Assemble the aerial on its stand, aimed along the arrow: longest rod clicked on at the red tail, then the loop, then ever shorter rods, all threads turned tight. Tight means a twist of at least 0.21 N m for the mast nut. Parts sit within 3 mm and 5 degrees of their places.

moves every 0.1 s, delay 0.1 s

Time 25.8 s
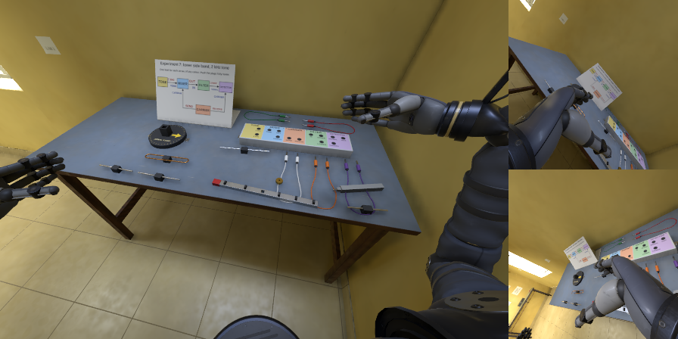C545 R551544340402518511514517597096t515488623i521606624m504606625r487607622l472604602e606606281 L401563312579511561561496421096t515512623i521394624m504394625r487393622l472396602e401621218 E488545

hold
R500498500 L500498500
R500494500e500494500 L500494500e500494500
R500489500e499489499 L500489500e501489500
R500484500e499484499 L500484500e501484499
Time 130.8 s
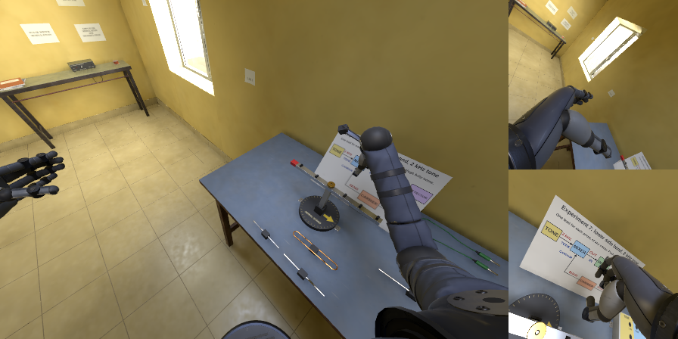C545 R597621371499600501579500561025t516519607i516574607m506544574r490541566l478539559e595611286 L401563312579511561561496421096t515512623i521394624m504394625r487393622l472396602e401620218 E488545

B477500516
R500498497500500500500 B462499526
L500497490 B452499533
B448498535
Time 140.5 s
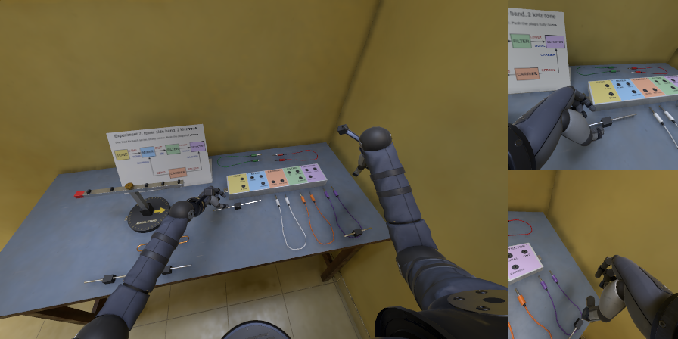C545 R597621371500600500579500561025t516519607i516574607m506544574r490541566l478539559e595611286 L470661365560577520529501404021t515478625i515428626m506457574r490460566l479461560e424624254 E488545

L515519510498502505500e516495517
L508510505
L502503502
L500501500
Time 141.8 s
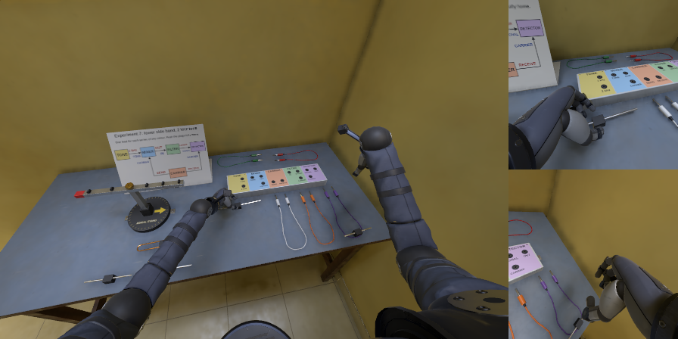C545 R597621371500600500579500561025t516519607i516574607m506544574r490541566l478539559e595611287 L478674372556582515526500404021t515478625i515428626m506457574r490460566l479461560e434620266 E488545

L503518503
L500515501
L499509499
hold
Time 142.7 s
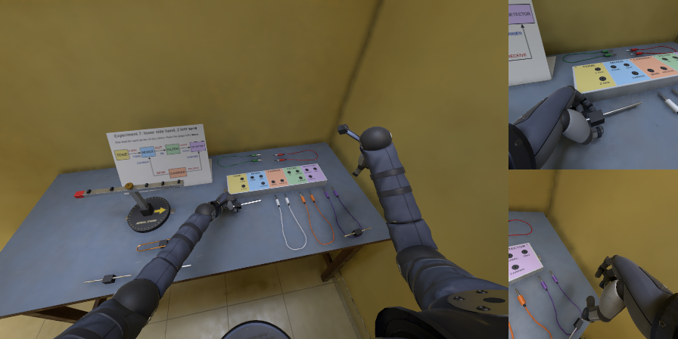C545 R597621371499600500579500561025t516519607i516574607m506544574r490541566l478539559e595611286 L479681372555582515526500403014t515474625i515432626m506457574r490460566l479461560e436619268 E488545

Lt500495500i501507500
Li501507500
Lt501497499i501505499
L500500500t501489497i502512496m500500498r500499498l500500498
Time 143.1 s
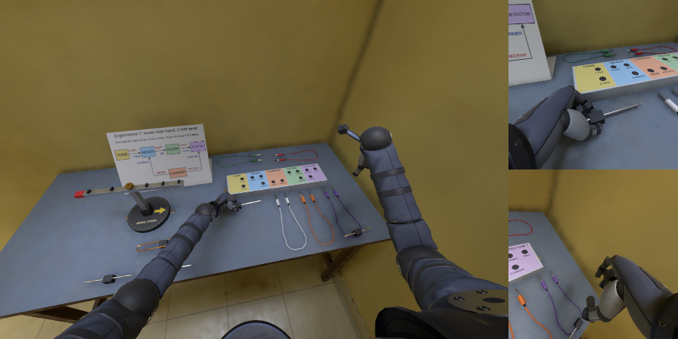C545 R597621371499600500579500561025t516519607i516574607m506544574r490541566l478539559e595611287 L479681372555582515526500403009t515471625i515437626m506457574r490460566l479461560e436619268 E488545

Lt502481493i503519492m500500497r500500497
Lt502478492i503521491l501500497
Lt502477492i503521492m500500497r500500497
Lm500500497r500500497l501499498
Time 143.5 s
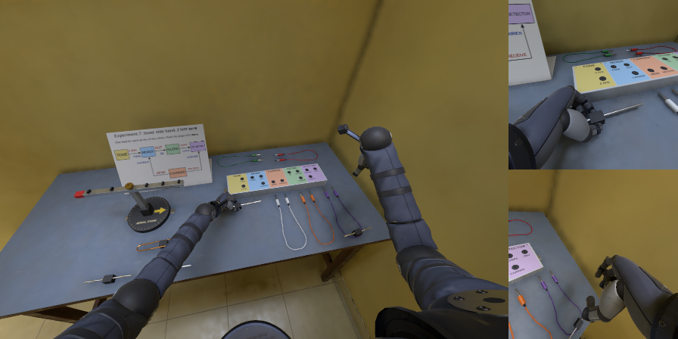C545 R597621371499600500579500561025t516519607i516574607m506544574r490541566l478539559e595611286 L479681372555582515526500403007t515470624i515439625m506456572r490460564l479461558e436619268 E488545

Lm500500497r500500497l500500498
Lm500500497r500500497l500500498
Lm500500497r500500497l500500498
L500498500
L500488499500498499500m500500497r500499497l500499498
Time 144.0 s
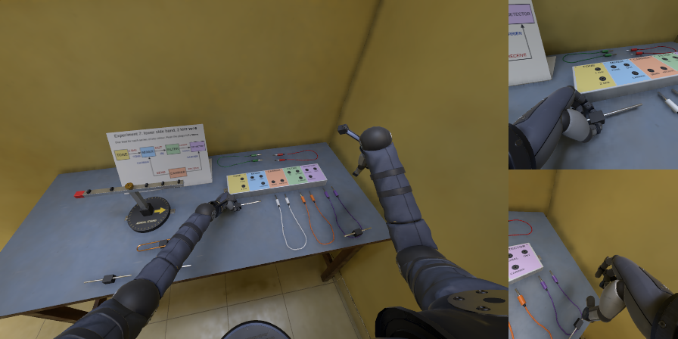C545 R597621371499600500579500561025t516519607i516574607m506544574r490541566l478539559e595611286 L479681372555582515526500403007t515470624i515439625m506456568r490460560l479460554e436619268 E488545

L496477497500496499500
L484471490500491498500
L472468484500486498500t503478492m500499497r499499499l500499499
L464469480499485498500e476510470
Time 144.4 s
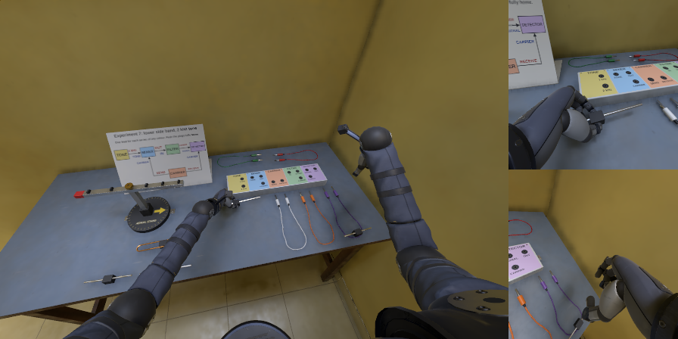C545 R597621371499600500579500561025t516519607i516574607m506544574r490541566l478539559e594611286 L476673371555581519533500406007t515470624i515438625m507456565r490459557l479459552e434622262 E488545

L461469479499487498500e462502476
L461471479500489498500r500499499l500499499e468502476
L461472480500489498500e482504475
L461471481499489499500
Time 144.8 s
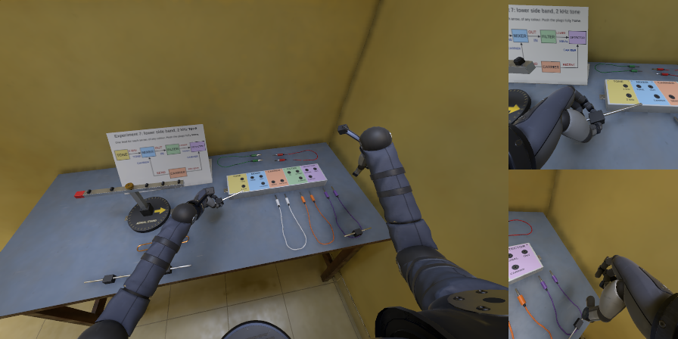C545 R597621371500600500579500561025t516519607i516574607m506544574r490541566l478539559e595611286 L457657361552580531553498415007t515469624i515438626m507455563r490458556l478458551e422626246 E488545

L461470481499489500500
L460471482499489499500
L459472484499488499500
L458472485499488500500
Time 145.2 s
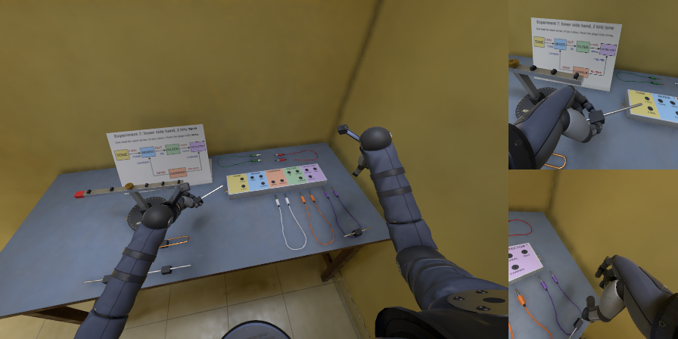C545 R597621371499600500579500561025t516519607i516574607m506544574r490541566l478539559e594611287 L441646354547580538566497425007t515469624i515438626m507455563r490458556l478458551e417626240 E488545

L458472486500487500500
L458472488500487500500e486495495
L457473490499486500500e485494499
L455475492499485500500
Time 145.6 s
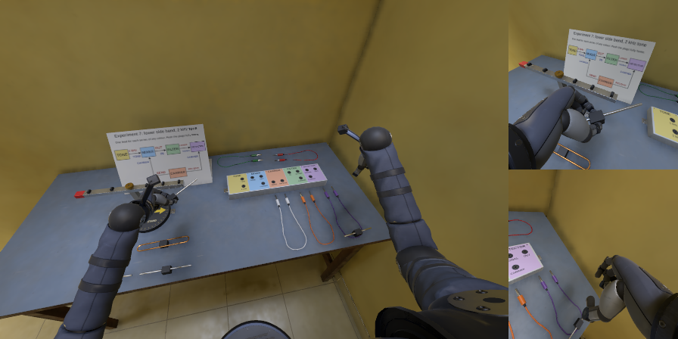C545 R597621371499600500579500561025t516519607i516574607m506544574r490541566l478539559e595611287 L420632347538580547581496442007t515469624i515438626m507455563r490458556l478458551e409624236 E488545

L454477494499485500500
L453479497499484500500
L452482500499483500500
L451487503500483501500e491492513
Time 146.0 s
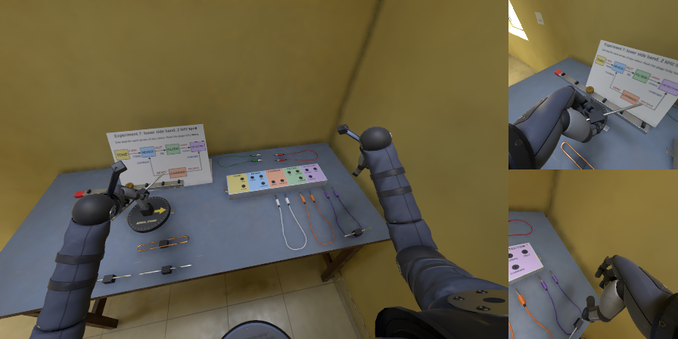C545 R597621371499600500579500561025t516519607i516574607m506544574r490541566l478539559e595611287 L402623345527580553591496460007t515469624i515438626m507455563r490458556l478458551e407622238 E488545

L451491505499483501500e490491514
L450496507499483501500e493491517
L450502510499484501500e495491518
L450507511499484501500e496490518
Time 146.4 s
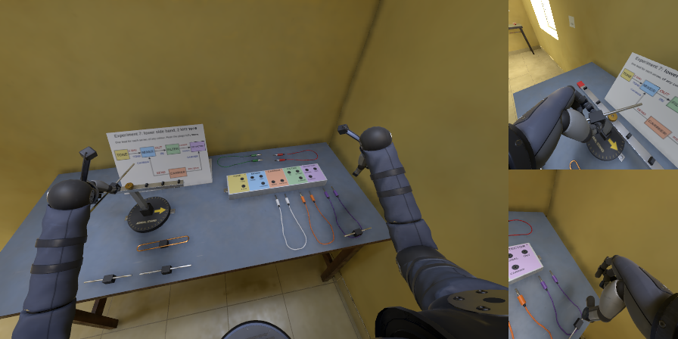C545 R597621371500600500579500561025t516519607i516574607m506544574r490541566l478539559e595611287 L379619347512581558599496485007t515469624i515438626m507455563r490458556l478458551e403618244 E488545

L452510512500485501500e496489519
L455513512500486501500e496489519
L458514511500488502500
L467512509500491502500
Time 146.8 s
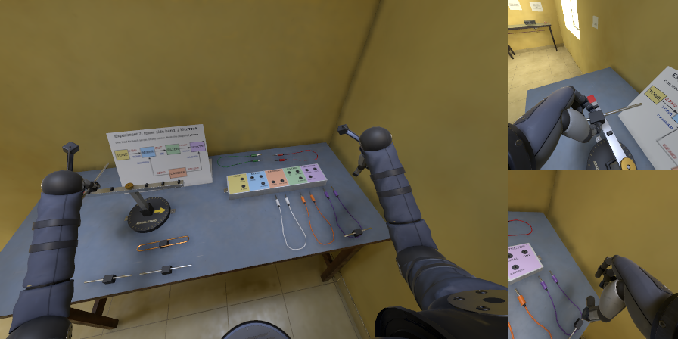C545 R597621371500600500579500561025t516519607i516574607m506544574r490541566l478539559e595611286 L357623352498582558600496508007t515469624i515438626m507455563r490458556l478458551e401614253 E488545

L478510507500494501500
L488506504500496500500
L496502501
hold
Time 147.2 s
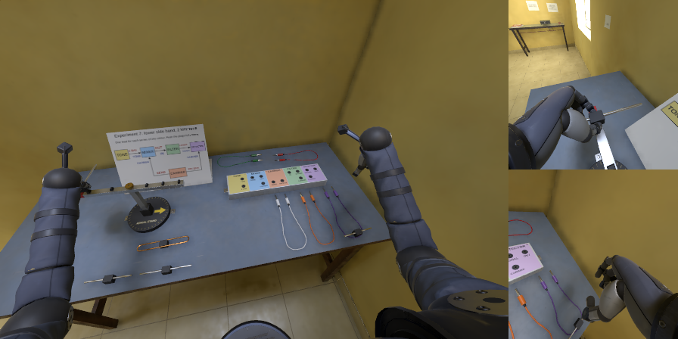C545 R597621371500600500579500561025t516519607i516574607m506544574r490541566l478539559e595611286 L345628355492582557598497518007t515469624i515438626m507455563r490458556l478458551e400610258 E488545

L500500500500500501500
hold
hold
hold
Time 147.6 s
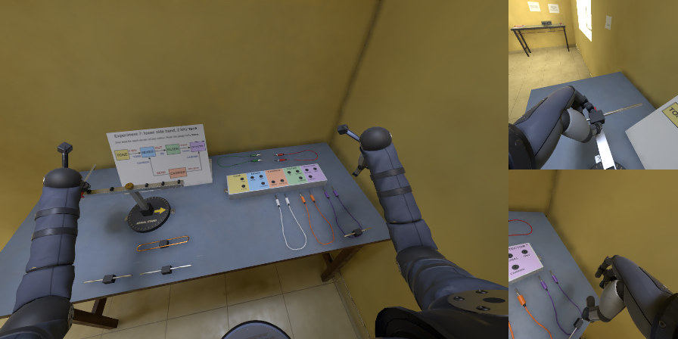C545 R597621371500600500579500561025t516519607i516574607m506544574r490541566l478539559e595611286 L345627355491582557598498519007t515469624i515438626m507455563r490458556l478458551e400610258 E488545

L501503501
L502507501499500501500
L502508501
L501508501
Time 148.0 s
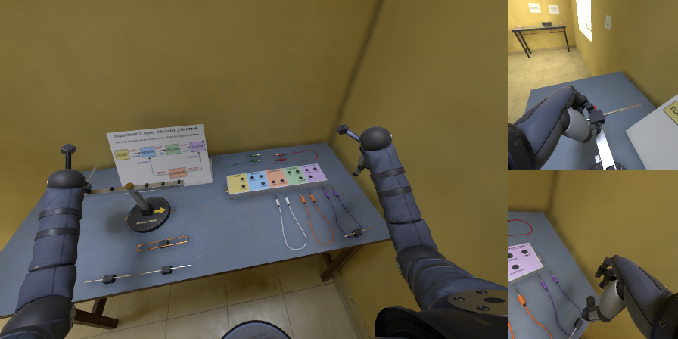C545 R597621371500600500579500561025t516519607i516574607m506544574r490541566l478539559e595611287 L345630355490582556598499519007t515469624i515438626m507455563r490458556l478458551e401610258 E488545

L500508500
L500507500
L500504499
hold
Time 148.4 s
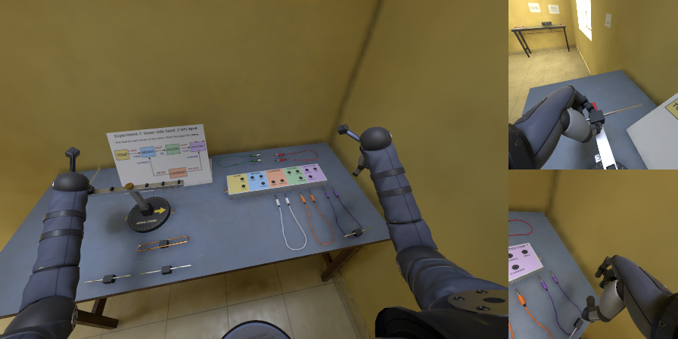C545 R597621371500600500579500561025t516519607i516574607m506544574r490541566l478539559e595611286 L345633355490582556598499519007t515469624i515438626m507455563r490458556l478458551e402611258 E488545

L500501500
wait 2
Lt502484495i503517494r500499500
Lt501495499i501506499
Lt500501500i500499500r500501500
Lt500502500i500498500r500501500
Lt500503500i500497500
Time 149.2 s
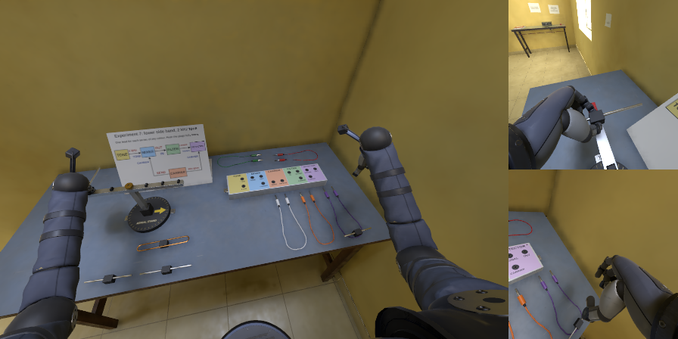C545 R597621371500600500579500561025t516519607i516574607m506544574r490541566l478539559e595611287 L345633355490582556598499519010t515470624i515436626m507455563r490458556l478458551e401611258 E488545

Lt500504500i500497500
Lt500505500i500495499m500501505r500501502l501502502
L500499500m500501506r500501506l501503504
Lt500502500i500498499m500500506l500502504
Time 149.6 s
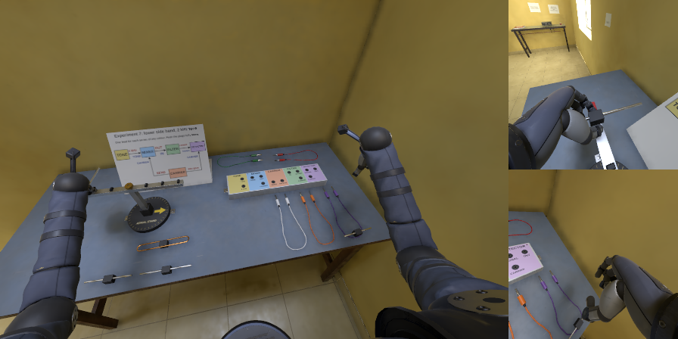C545 R597621371500600500579500561025t516519607i516574607m506544574r490541566l478539559e595611286 L345633355490582556598499519017t515475624i515431625m507456566r490459558l479460553e402611258 E488545

Lm500500506l500501503
Lm500500506r500500502
Lm500501504r500500502l500500502
L500498500m500500502r500500502
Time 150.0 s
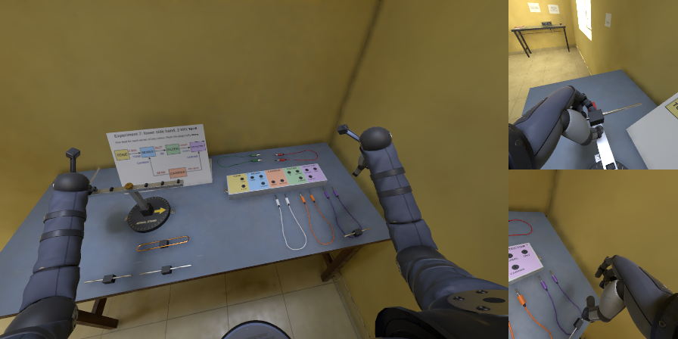C545 R597621371500600500579500561025t516519607i516574607m506544574r490541566l478539559e595611286 L345633355490582556598499519017t515476624i515430625m507456573r490459562l478461556e402611258 E488545

L500492500496500499500m500500501r500500502
L499486501492500499500r500500502l501500502
L499485502489500499500r500500502
L499486502486500498500t500497500i499502500l501501502
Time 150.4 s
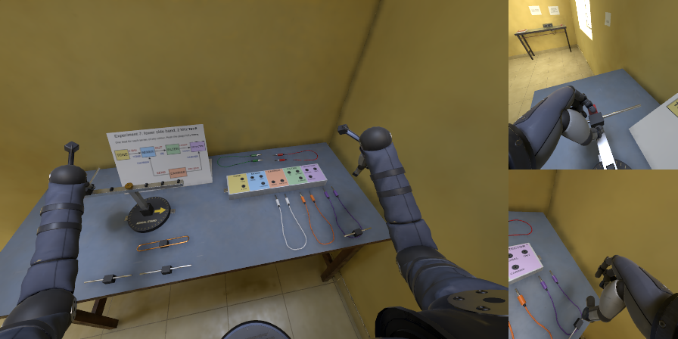C545 R597621371500600500579500561025t516519607i516574607m506544574r490541566l478539559e595611287 L345629356491586550598500519017t515476624i515430625m507456574r490459565l478460558e401609261 E488545

L499490503485500497500t500496500i499503500
L500494502486500498500t500496500i500503500
L500498501492500499500t500496500i500504500
Lt500497500i500504500
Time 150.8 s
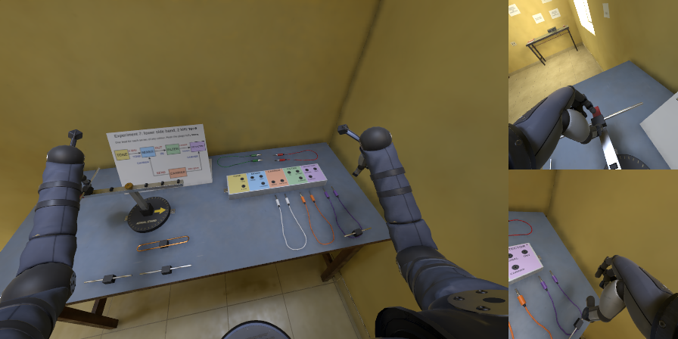C545 R597621371500600500579500561025t516519607i516574607m506544574r490541566l478539559e595611286 L345626356494595531598500519012t515472624i515433625m507456574r490459566l479461559e399600270 E488545

Lt500497500
L500501499500500500500t500497500i500504500
Lt500497500i500504500
L500501500t500497500
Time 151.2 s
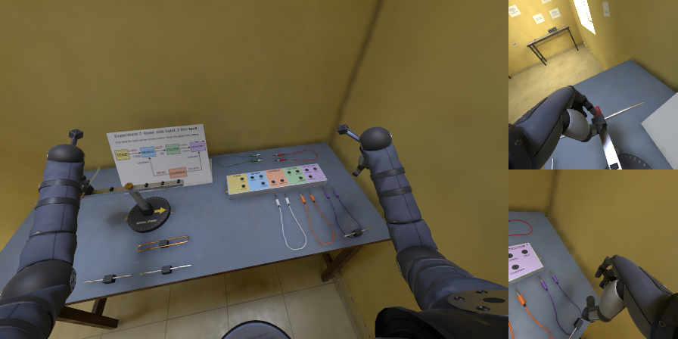C545 R597621371500600500579500561025t516519607i516574607m506544574r490541566l478539559e595611287 L345626356494595530598500519006t515468624i515438625m507456574r490459566l479461559e400600271 E488545

L500503500t500497500i501504500
L500505500t500496500i501504500
L497507500
L495509500t500496500i500504500
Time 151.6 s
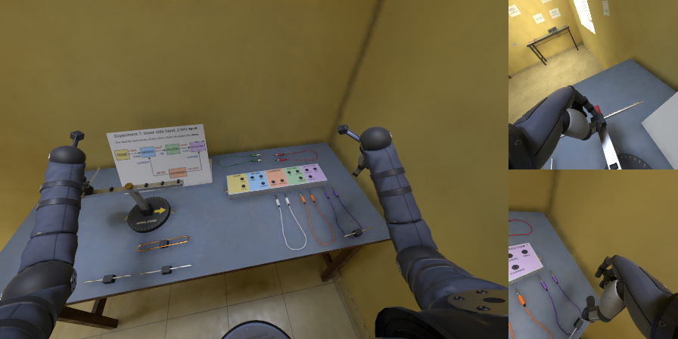C545 R597621371499600500579500561025t516519607i516574607m506544574r490541566l478539559e595611286 L345628356494595530598500519000t515464624i516442625m507456574r490459566l479461559e400600271 E488545

L496509499499500499500t500496500i500504500
L498511499i500504500
L498514500498500499500t500495500i500499500
L498517500497500498500t500494500
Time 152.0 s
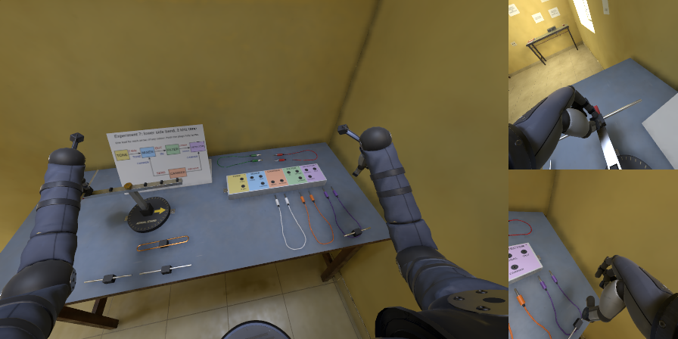C545 R597621371499600501579500561025t516519607i516574607m506544574r490541566l478539559e594611287 L343629356495595530598500518000t516463625i516444626m507456574r490459566l479461559e399599272 E488545

L498520500497500498500
L498523499497500498500t500489496i501512496m500500499r500500499
L497524499t501480491i503523491m500500497r500500497l500499498
Lt503472486i506531486l501500497
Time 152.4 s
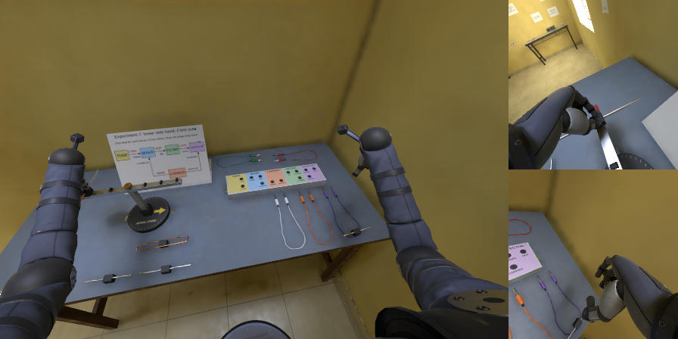C545 R597621372499600501579500561025t516519607i516574607m506544574r490541566l478539559e593611288 L342629357496595530598499518000t516461625i516442626m507456574r490459565l479461559e398599273 E488545

Li505531485m500500497r500500497
Lm500500497r500500497l501499498
Lm500500497r500500497l500500498
hold
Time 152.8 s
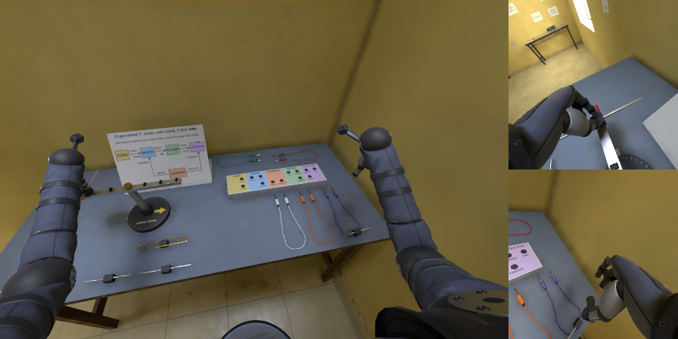C545 R597621372499600501579500561025t516519607i516574607m506544574r490541566l478539559e593611288 L342630357496595530598499518000t516461625i517443626m507456570r490459562l479460556e398599273 E488545

L500520500t502473487m500500498r500500498l500500498
L501508501t501480491i503522490m499500500r499500500l500499500
L503495501497501498500t500493497i501509496m500500504r500500503l500500503
L505485501499505498500t498510500i498491499m500500506r500500504e494499496
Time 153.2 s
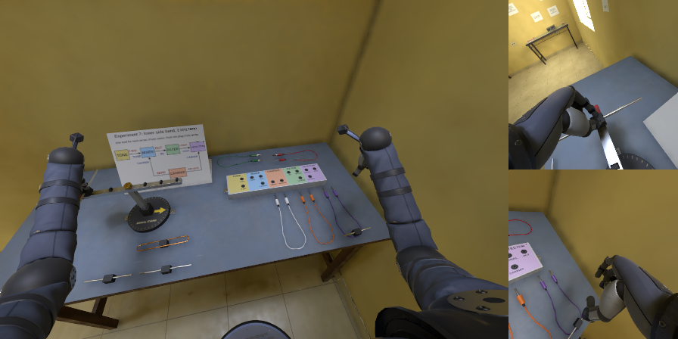C545 R597621371499600501579500561025t516519607i516574607m506544574r490541566l478539559e594611287 L344629356497596528598498518000t518462625i518444626m506456568r490460560l479460554e399599273 E488545

L506480499502510499500t497521499i496479499m500500506
L509483493503514499500t498525499i497474500r500500502l500500502
L514493490504517498500t500516500i499484500r500500502l500500502
L516500488504518497500t500505500i500495500r500500502
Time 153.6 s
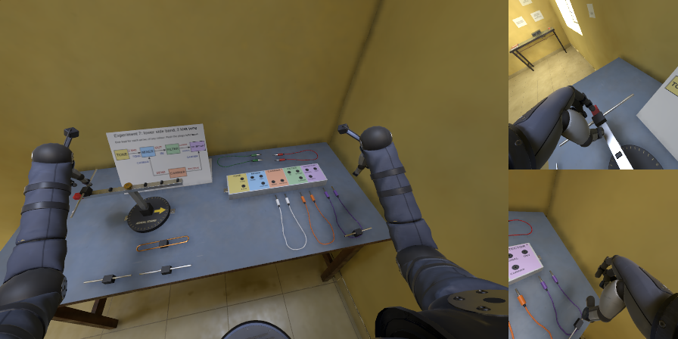C545 R597620371499600500579500561025t516519607i516574607m506544574r490541566l478539559e594611287 L348622354504595530600496501028t514483624i514423625m506456574r490460564l479461558e397600268 E488545

L519506487503518497500i501501500
L522509486504517498500
L526512485504517498500
L528514483504518497500
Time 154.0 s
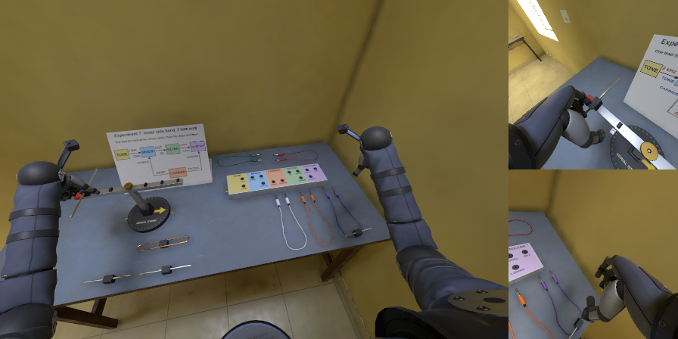C545 R597620371500600500579500561025t516519607i516574607m506544574r490541566l478539559e595611286 L358625348515593533596493474030t515484624i515422625m506456575r490460566l478461559e396608255 E488545

L528517483503518497500
L528521483503518498500
L529525484504518498500
L529527485504517497500
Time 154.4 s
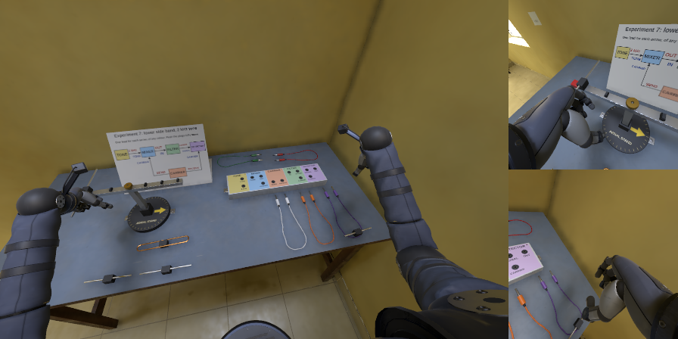C545 R597620371499600500579500561025t516519607i516574607m506544574r490541566l478539559e595611287 L373635340529590532583493445030t515484624i515422625m506456575r490460566l478461559e397617237 E488545

L529528486503517497500
L529529486503518498500e502504472
L528530486504518498500
L527531487503517498500
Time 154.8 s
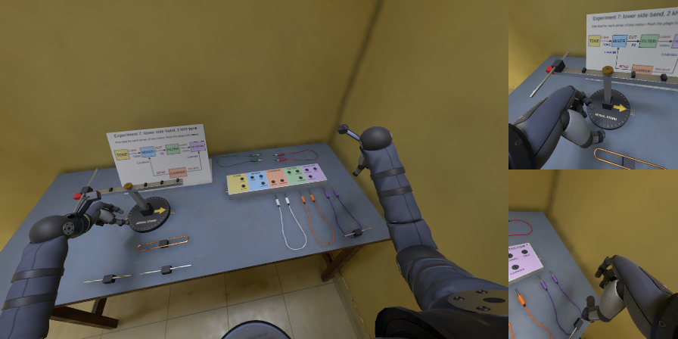C545 R597621371499600500579500561025t516519607i516574607m506544574r490541566l478539559e595611287 L385646335539588528568494427030t515484624i515422625m506456575r490460566l478461559e399619227 E488545

L527532488503517498500
L526531488503518498500
L525529489504518498500
L522527489504517498500
